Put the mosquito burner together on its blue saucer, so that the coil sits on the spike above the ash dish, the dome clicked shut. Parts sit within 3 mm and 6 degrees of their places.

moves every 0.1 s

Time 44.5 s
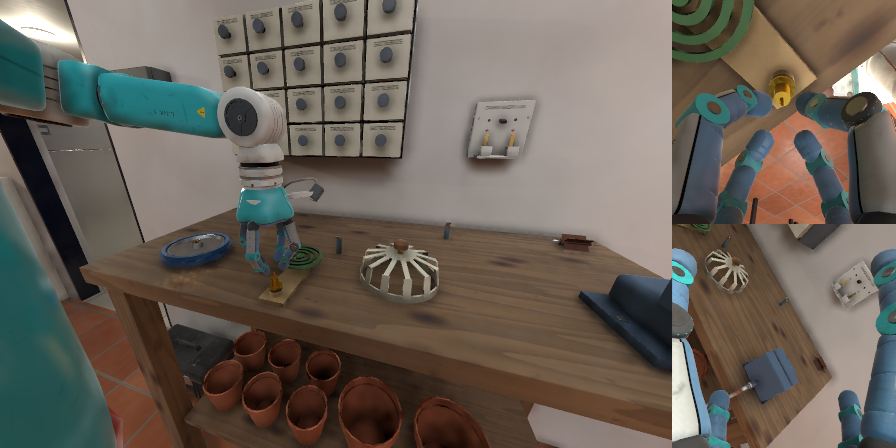C521 R590483233466519592594498535126t500427623i572500623m500572623r428500623e594531143 L473547333500600500597500474026t500520623i520500623m500481623r481500623e401482336 E544520

L501513503
L501515501
L500513500
L499509500
L500505500
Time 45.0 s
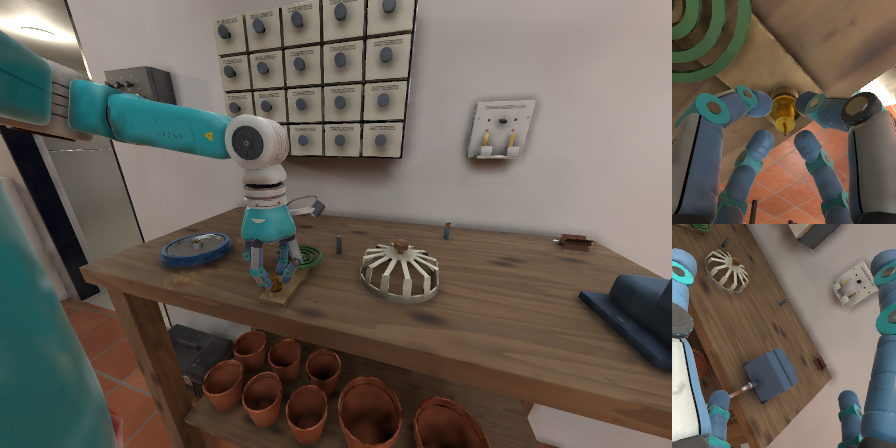C521 R590483233466519592594498535126t500427623i572500623m500572623r428500623e594531143 L473554334500600500597500474026t500520623i520500623m500481623r481500623e402486336 E544520

hold
hold
Lt500495500i496500500m500504500r503500501
Li495500500m500505500r504500501
Lt500494500i495500500m500505500r505500500
Lt500494500i495500500m500505500r506500500
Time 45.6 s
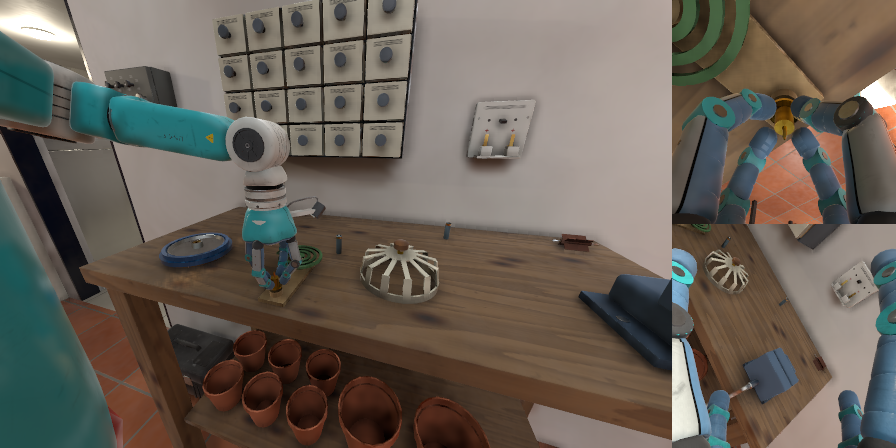C521 R590483233466519592594498535126t500427623i572500623m500572623r428500623e594531143 L473555334500600500597500474017t500515623i516500623m500484623r484500624e402487336 E544520

Lt500495500i495500500m500505500r506500500
Lt500495500i495500500m500505500r506500500
Lt500499499i498500499m500502499r502500499
Lt500489493i485500491m500516490r516500490
Lt500480486i474500480m500528479r528500479
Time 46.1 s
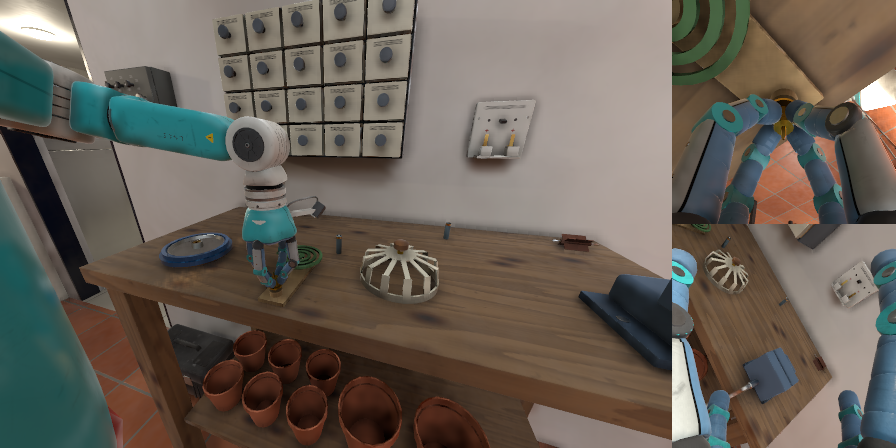C521 R590483233466519592594498535126t500427623i572500623m500572623r428500623e594531143 L473555334500600500597500474009t500510623i511500623m500488623r489500623e402487336 E544520

Lt500475482i468500473m500534472r533500472
Lt500482488i475500483m500527481r526500481
Lt500483489i477500484m500525482r525500483
hold
L499498499
